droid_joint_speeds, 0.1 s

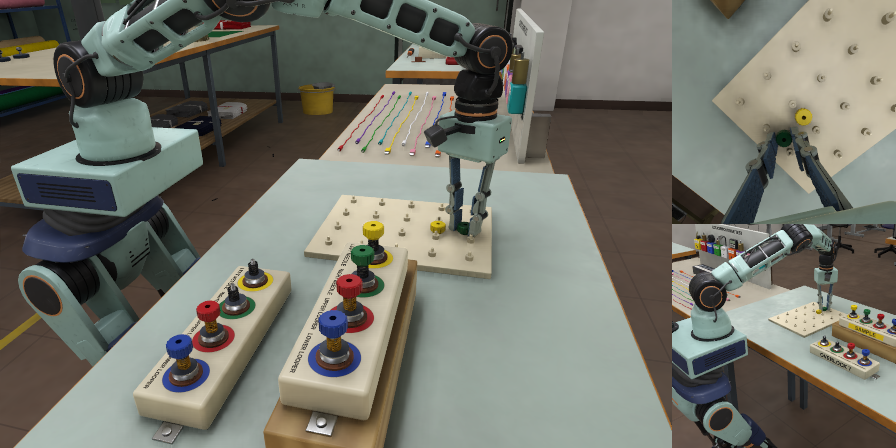R joints 18 63 45 65 -43 67 -36, 663 51 896, 0 1 -100, -89 47 0, 24. Torso joints 370. Base. Camera 661 -720 1277, -26 85 -46, 96 27 -3

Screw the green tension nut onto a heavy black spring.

[0.01, -0.06, 0.01, 0.00, 0.03, 0.05, -0.01, 1.00, 0.001, 0.000, 0.000, 0.00]
